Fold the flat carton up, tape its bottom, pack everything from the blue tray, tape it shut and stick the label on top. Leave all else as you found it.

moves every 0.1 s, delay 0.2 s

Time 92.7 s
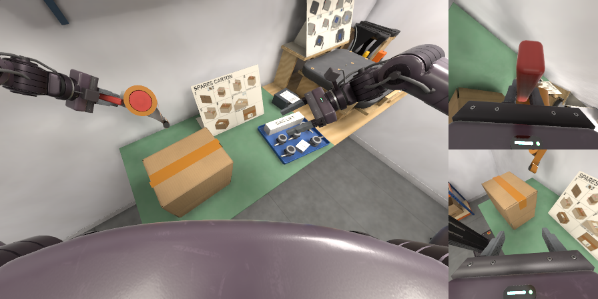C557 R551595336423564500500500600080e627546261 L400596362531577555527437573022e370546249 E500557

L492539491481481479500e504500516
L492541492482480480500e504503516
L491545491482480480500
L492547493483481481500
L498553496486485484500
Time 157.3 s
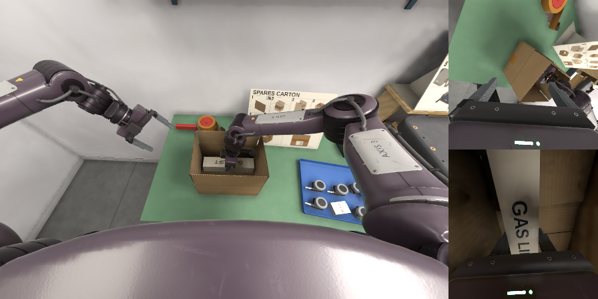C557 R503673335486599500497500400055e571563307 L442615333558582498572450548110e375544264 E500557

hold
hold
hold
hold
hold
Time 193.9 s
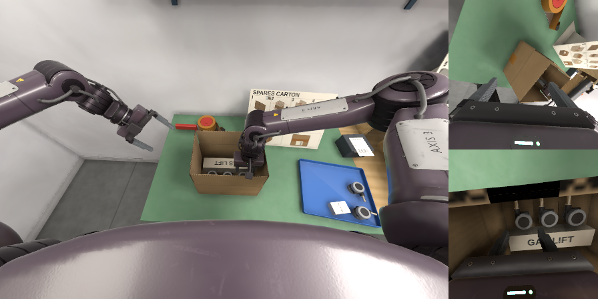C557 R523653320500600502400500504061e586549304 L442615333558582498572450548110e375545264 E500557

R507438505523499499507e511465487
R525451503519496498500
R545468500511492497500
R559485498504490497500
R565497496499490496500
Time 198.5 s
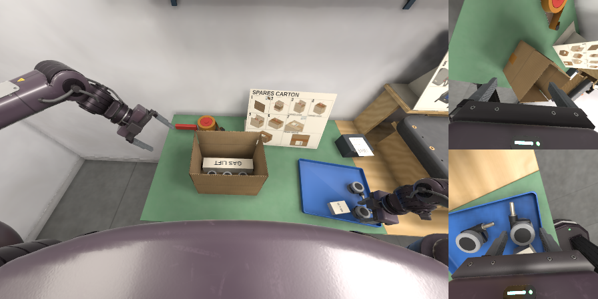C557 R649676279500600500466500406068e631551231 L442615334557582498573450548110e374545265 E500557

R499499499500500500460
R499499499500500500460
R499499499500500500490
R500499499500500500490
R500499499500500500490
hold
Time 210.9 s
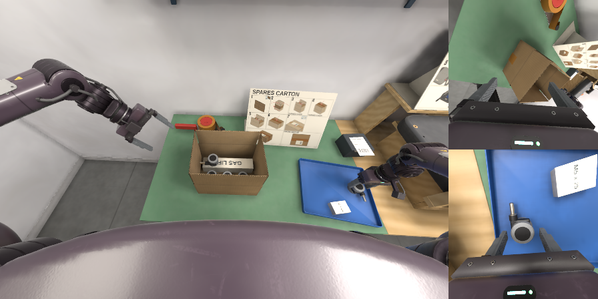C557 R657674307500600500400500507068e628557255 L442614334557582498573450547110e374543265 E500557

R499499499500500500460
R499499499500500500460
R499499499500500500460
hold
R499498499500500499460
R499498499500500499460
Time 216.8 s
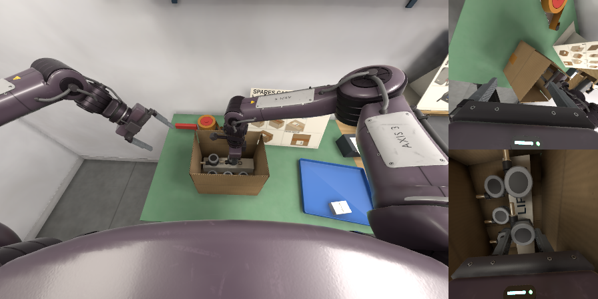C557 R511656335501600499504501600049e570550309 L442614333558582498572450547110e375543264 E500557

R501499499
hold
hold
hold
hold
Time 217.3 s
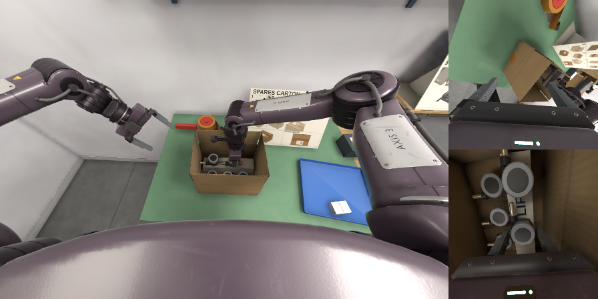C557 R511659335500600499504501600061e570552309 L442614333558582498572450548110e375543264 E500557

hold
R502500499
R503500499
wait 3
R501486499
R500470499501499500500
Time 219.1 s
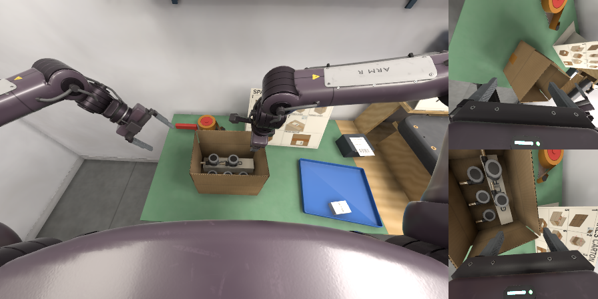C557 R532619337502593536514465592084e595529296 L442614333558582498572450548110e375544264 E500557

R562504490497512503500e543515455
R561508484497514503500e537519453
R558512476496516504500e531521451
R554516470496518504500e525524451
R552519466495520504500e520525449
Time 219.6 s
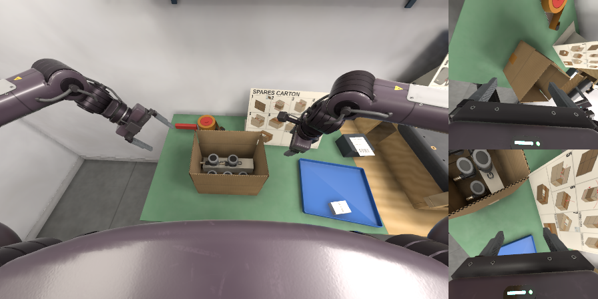C557 R567622331502595530538472588084e621536271 L442614333558582498572450548110e375543264 E500557

R549521463495520504500e514525448
R547522463495520504500e509525448
R547521463495521504500e504523449
R547522462495521504500e500515452
R547523462495521504500e496507458
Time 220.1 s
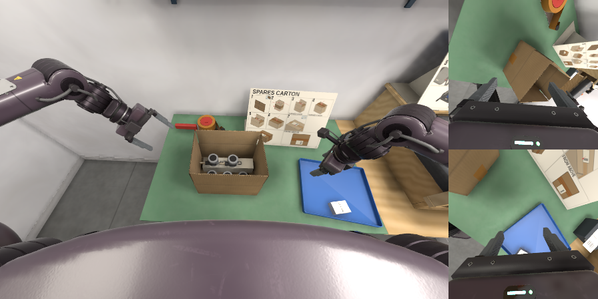C557 R594633312503598520570484570084e631551240 L442614334558582498572450548110e374544265 E500557

R546526463494522504500e496499468
R543530467494523503500e496499481
R539535470493522502500e499498492
R533536474494521502500e500499501
R524530479494517501500
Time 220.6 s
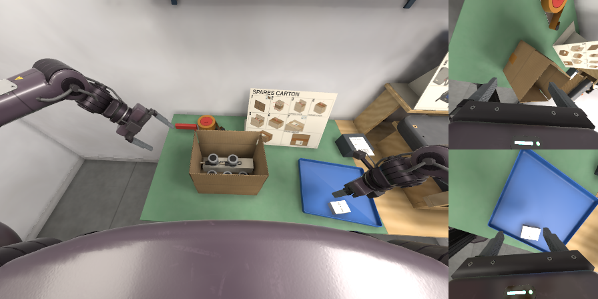C557 R620649293501600508594496535084e629556219 L442614334557582498572450548110e374544265 E500557

R515521486496512500500
R507511492498506500500
hold
hold
hold
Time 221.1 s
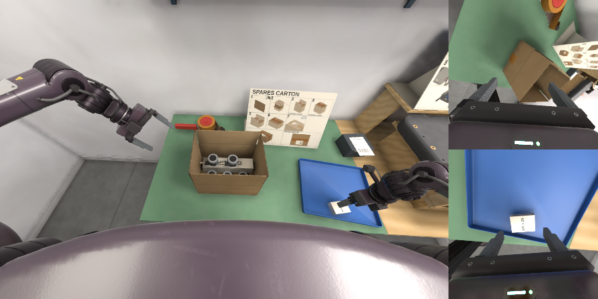C557 R630661285500600500599500513084e629555220 L442614334557582498573450548110e374544265 E500557

hold
R498500500
R497500500
R498499500
hold
hold
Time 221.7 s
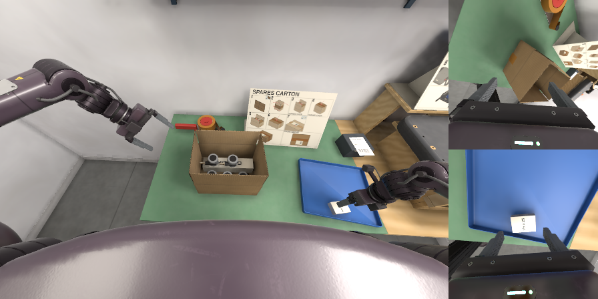C557 R629661285500600500599500513084e629555221 L442614334557582498573450548110e374544265 E500557

R501513497500501500500
R502526496
R502529497e505493523
R501528498e504493525
R500526498e502499524
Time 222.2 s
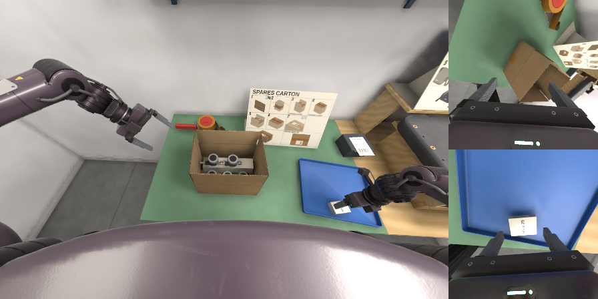C557 R630669285500600500599500512084e630554224 L442614334557582498573450548110e374544265 E500557

R500521499e501502521
R499512498
hold
hold
R500499499500500500460
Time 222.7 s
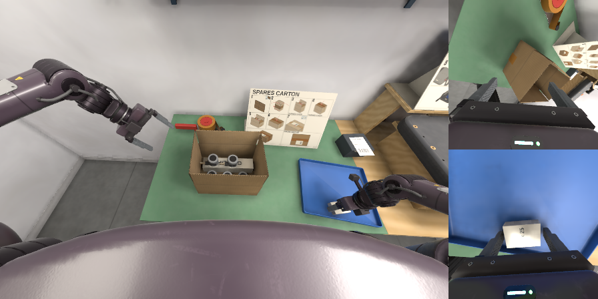C557 R630680284500600500599500512084e631553235 L442614334557582498573450548110e374544265 E500557

R500499500500500500460
R500499500500500500460
hold
R499499499
R499499499500500500460
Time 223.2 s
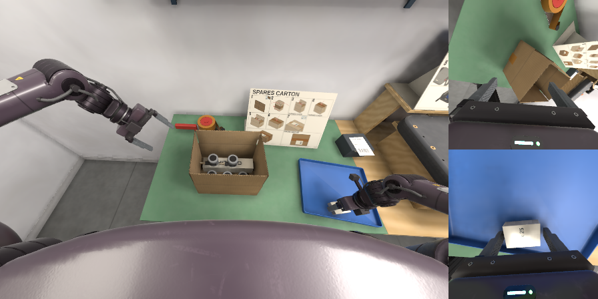C557 R630680284500600500599500512077e631553235 L442614334557582498573450548110e374544265 E500557

R500499499500500500490
R500499499501500500490
R499499499501500500490
hold
hold
hold
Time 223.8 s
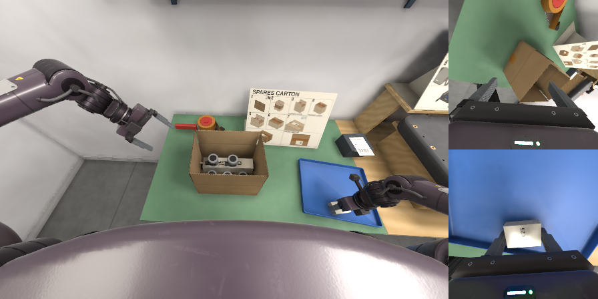C557 R630680284500600500599500512069e631553235 L442614334557582498573450548110e374544265 E500557

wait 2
R500486499
R499471500500499500500
R494460502501492499500
R489455505503483499500
R484453508504475499500
R480454511504469498500
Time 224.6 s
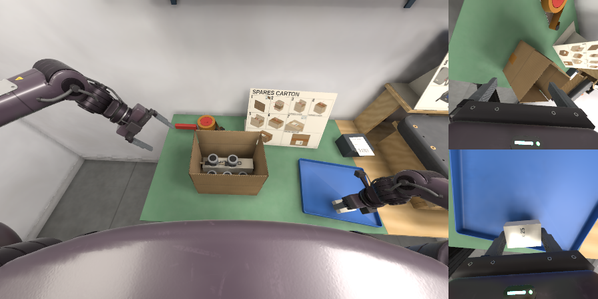C557 R629669285500600501599500517069e630551226 L442614334557582498573450548110e374544265 E500557

R475458514505466497500
R471463516504465496500
R467469517503465495500
R464474519503466494500
R463478520503466494500
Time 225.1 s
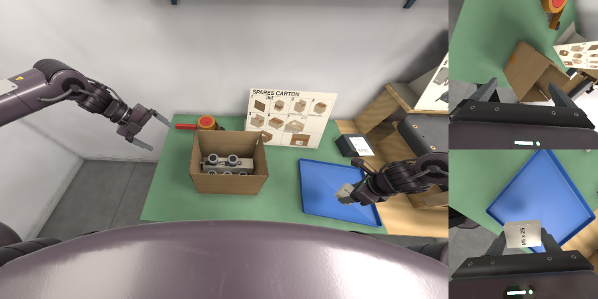C557 R617645292502599510573492568069e629549217 L442614334557582498573450548110e374544265 E500557

R463481519503466493500
R464482518503467493500
R464482518503467493500
R464482519503467493500
R464482519502467493500
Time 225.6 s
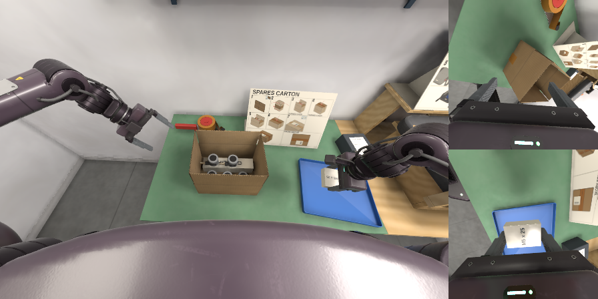C557 R597633302505598518514481597069e631550228 L442614334557582498573450548110e375544265 E500557

R463481519502466493500
R462481519503466493500
R459482518503467493500e491497546
R454482518503468493500e485490552 Le501499502
R446485516503470493500e476482559
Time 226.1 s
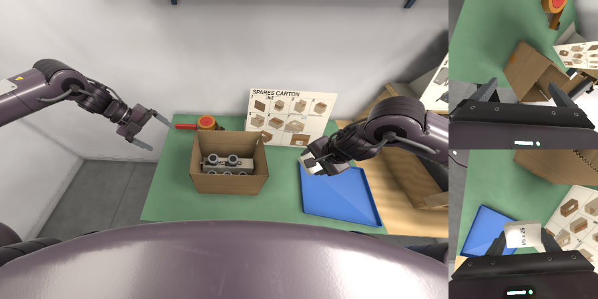C557 R577623314504596526449479584069e630551249 L442614334557582498573450548110e375544265 E500557

R440489512502473493500e465474564
R437493507502477493500e454464563
R435497503502480494500e442456557
R436498501502482494500e432452547
R436499501502482494500e425454536
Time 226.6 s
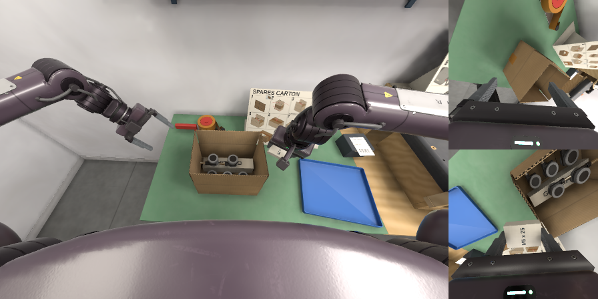C557 R546616321502595532411487544069e614538282 L442614334557582498573450548110e375543264 E500557

R437501501502482494500e426472528
R440507500499483495500e435493523
R456527497490488498500
R475548496482493500500
R490561495478496501500e490549517
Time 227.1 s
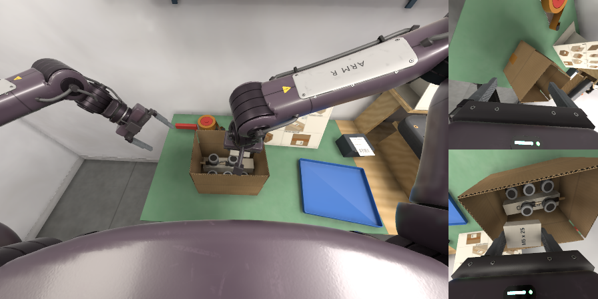C557 R511618323502594534401498511069e576520302 L442614333558582498572450548110e375543264 E500557

R499564494479499501500e493550513
R502561494486500501500e491542508
R501556496495500501500
R500544497499500501500
R501532498
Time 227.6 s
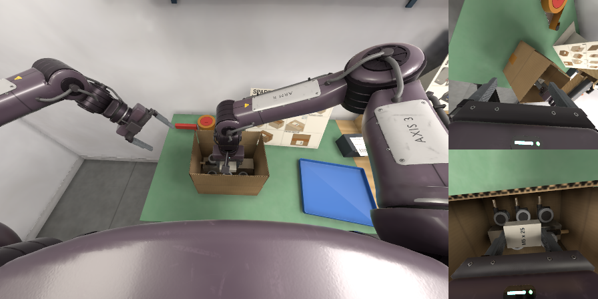C557 R504649320501600501400501504069e566542309 L442614333557582498573450548110e375543264 E500557

R502524499
R502519499501500500513
R501511499
hold
R501499499
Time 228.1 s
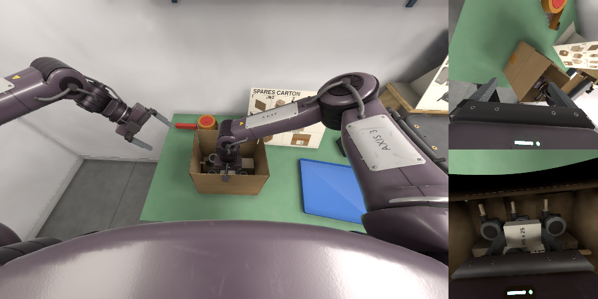C557 R504667320500600500400500504069e563554310 L442613333558582498572450548110e375543264 E500557

hold
hold
hold
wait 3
R502499498
hold
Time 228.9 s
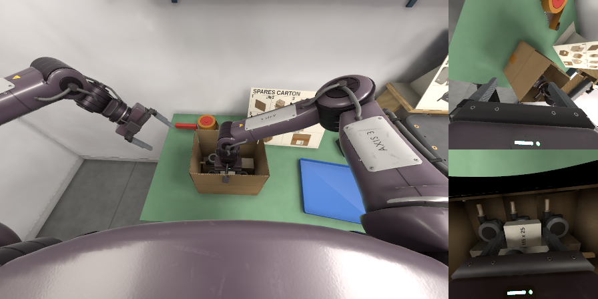C557 R504668320500600500400500504082e563554310 L442613333558582498572450548110e375543264 E500557

hold
hold
R501485499 L504499499501501501500
R501468499 L507499500502502502500
R501453500e509469499 L510499501503503504500
R502444500499502500460 L512500501504504504500
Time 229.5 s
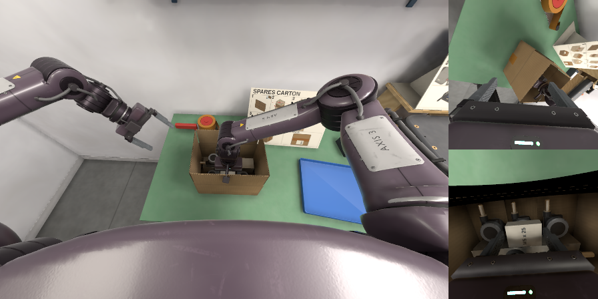C557 R504666320500600500400500504082e564553310 L443613333557582498573450547110e375543264 E500557

R503446502498512502460 L513500501505505505500
R505455505497523503460 L514500501505506506500
R506467509496530504500 L516500502505506506500
R506476510495534505460 L518501503506506507500
R506480510495535505460 L519500503507507508500
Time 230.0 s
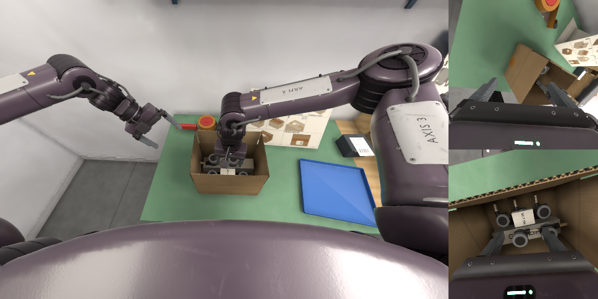C557 R505640322497600498402498522074e573539308 L449614335550587500581454537110e378541269 E500557

R506481510495535505460e517500494 L520500503507508508500
R506480509495535505460 L520500503507508507500
R505479509496534504461 L520499503507508507500
R506480510496534504500 L520499503507508508500
R507481511496535505500 L520501503507507508500
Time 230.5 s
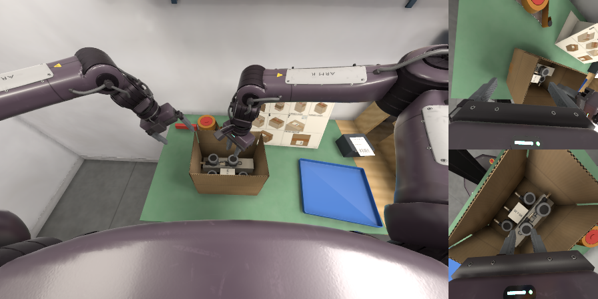C557 R508627328485599495438494578024e585539304 L459615337538593505591462519110e383538278 E500557

R514481510495534507500 L520503503506507509500
R524482509495530510500 L520506503506507510500
R541488505497519515500e552510464 L519509502505505510500e527491522
R556495500499507518500e561513448 L518512500504504510500
R562498497500502520500e554516441 L516513499503503509500
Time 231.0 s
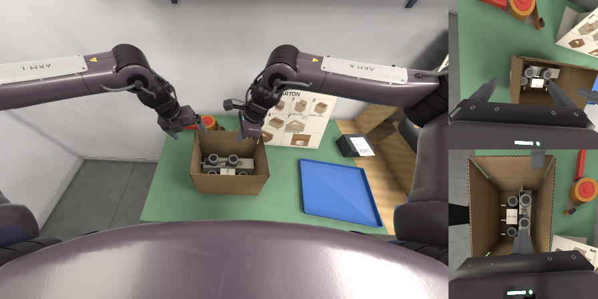C557 R515617334471596500497499600000e599542297 L469617339523597512597477502110e394534289 E500557

R560502496501500519500 L512514498502501508500
R547517497501500516500 L507515499501500507500
R531533498500500513500 L504514499500500506500
R512539500 L503511499500500505500
R498537500 L503509499500500504500
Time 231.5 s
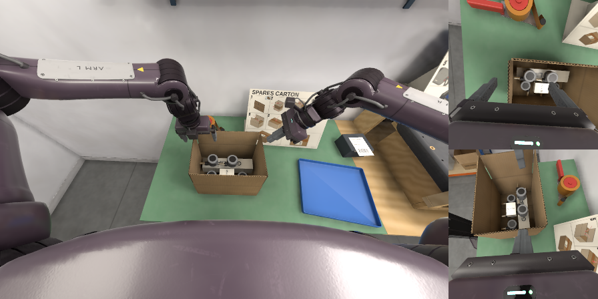C557 R544620334440580503504500600000e623550268 L476625340507598516600493497110e407533299 E500557

R494521499501500500500 L501504499
R497506498
hold
hold
hold
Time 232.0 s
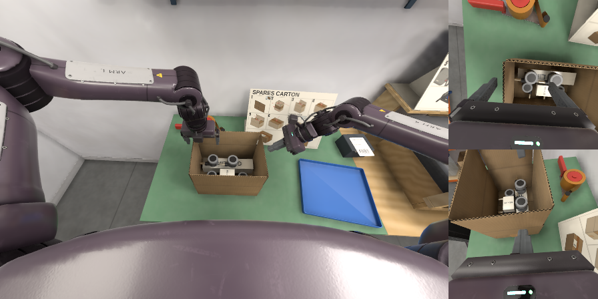C557 R547634334435576503504500600000e624555266 L478629339501599515600499497110e413534302 E500557

hold
R498499500
hold
hold
R498499499
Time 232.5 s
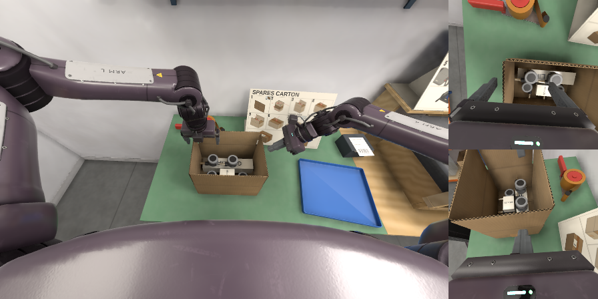C557 R547634334435576503504500600000e624555267 L478629339501599516600499497110e413534302 E500557

hold
R499499499 L499500499
R496498499 L504500498500500501500
R487495499499499500500 L516500497
R479495499 L525501497500499501500
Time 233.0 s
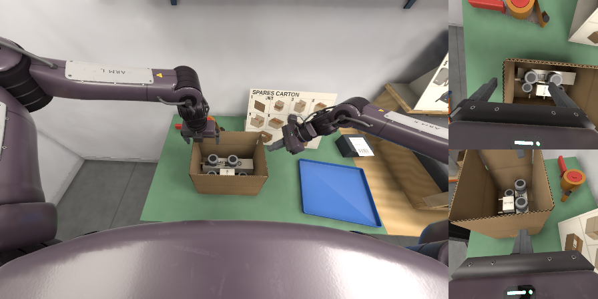C557 R546634334435576503504500600000e624555267 L478629339501599516600499497110e413534302 E500557

R474500500500499499500e491501516 L526504498
R472506500e490503519 L525508498
R473510500e489505517 L523512498e523508507
R475514499 L519513498
R476518499 L512511498
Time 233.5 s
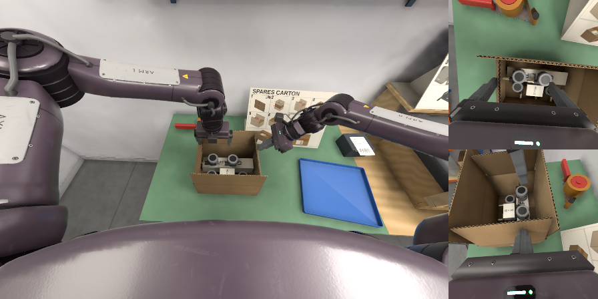C557 R535633335436577501503501600000e620554273 L491630339499599516600502497110e425534307 E500557

R480521499 L507509498
R485521499 L506508499
R489520499 L507510499
R492517499 L509515499
R494512499 L510520498
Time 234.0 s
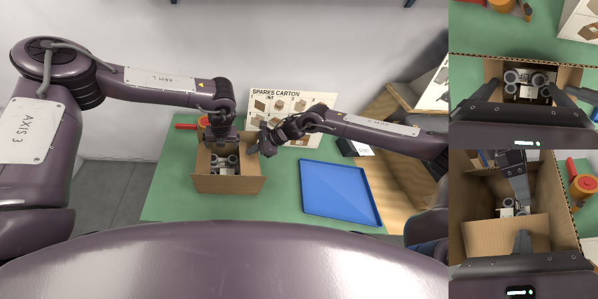C557 R525644335436577501503500600000e615560280 L497636339499599516600502497110e433538309 E500557

R497507499 L508522498
L505523498
L503522499
R504498497 L500517499
R514493493 L499508499
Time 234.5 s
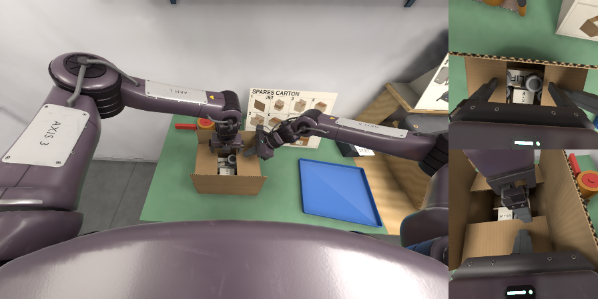C557 R523648335436577501503501600000e613562282 L502647338499599516600501497110e438544310 E500557

R527487486
R537481475
R538480464
R532481453500501500500
R523483446
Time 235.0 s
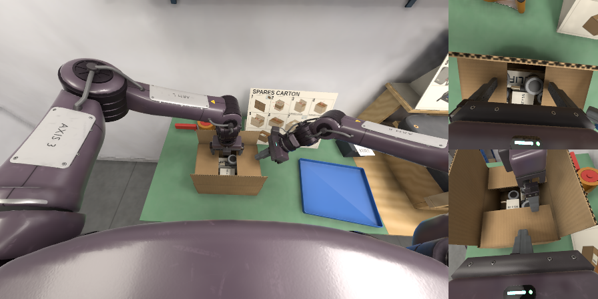C557 R536641326436577502503500600000e621559271 L503650338500599515600501497110e439547310 E500557

R512484441500501500500
R497484443
R479484453499501500500
R466486469
R460490488
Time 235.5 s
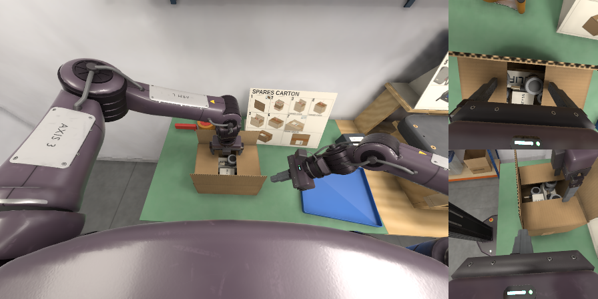C557 R543632298436577504505500600000e630552241 L502649339500599516600501497110e439547311 E500557

R463494501500500501500
R472496505e496503531
R483497509
R493498519
R499502524
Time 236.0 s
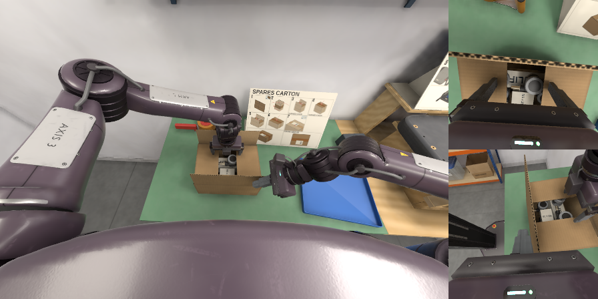C557 R525628294436577503506501600000e629554249 L502650339500599515600501497110e439547310 E500557

R500507526
R500513525
R500519524
R500523521500501499500
R500525517
